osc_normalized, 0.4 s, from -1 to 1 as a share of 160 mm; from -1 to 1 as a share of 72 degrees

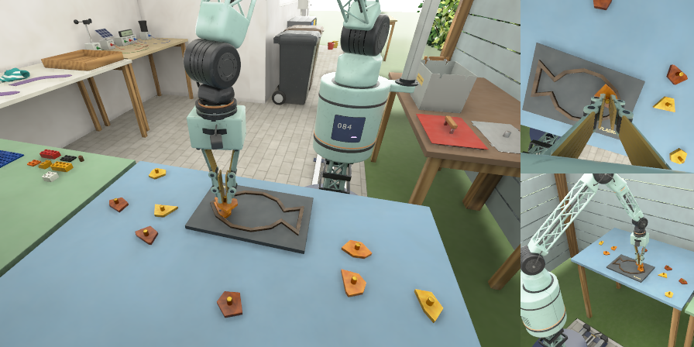R 718 -332 84, 0 -1 -100, 20 -98 1, 11. Base. Camera 1227 -91 546, -79 -22 -58, -26 97 -1

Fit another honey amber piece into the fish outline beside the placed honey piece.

[0.088, 0.242, -0.077, -0.001, 0.001, 0.309, 0.92, 0.000, 0.000, 0.000]
